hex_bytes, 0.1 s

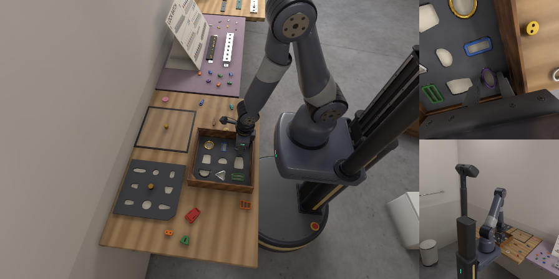R 135 846 538, 0 100 0, 13 0 99, 35. Base. Camera 871, 1 83 56, 100 -1 0

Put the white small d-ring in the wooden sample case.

8037FC7F48008008009E4800800800
